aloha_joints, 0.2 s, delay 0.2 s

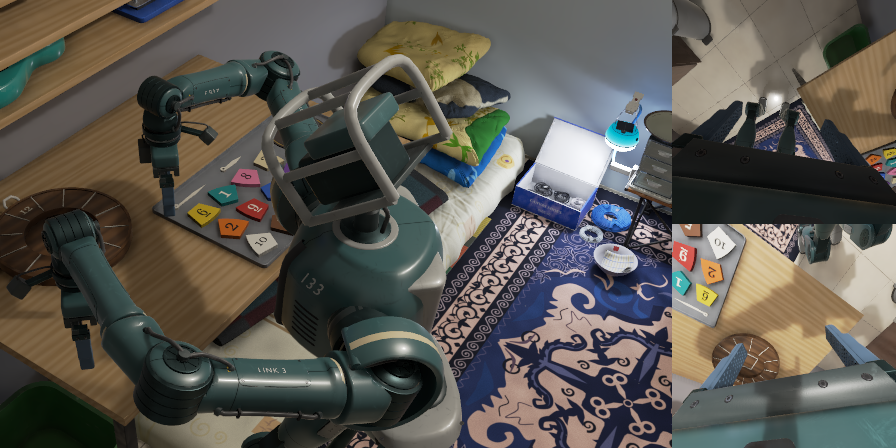R joints 152 84 -130 124 -73 105 -139, 315 -363 300, 0 0 -100, 0 100 0, 110. L joints 109 10 -94 79 -71 93 -111, 466 -12 306, 0 0 -100, 0 -100 0, 110. Torso joints 374. Base. Camera 352 1020 1412, -20 -73 -65, -98 21 6
[1.909, 0.166, -1.633, 1.374, -1.243, 1.631, -1.934, 1.00, 2.659, 1.465, -2.270, 2.171, -1.267, 1.832, -2.434, 1.00, 0.374, 0.000, 0.000, 0.000]

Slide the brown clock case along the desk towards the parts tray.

[1.917, 0.198, -1.628, 1.415, -1.238, 1.635, -1.924, 1.00, 2.635, 1.474, -2.276, 2.149, -1.299, 1.819, -2.332, 0.92, 0.374, 0.000, 0.000, 0.000]
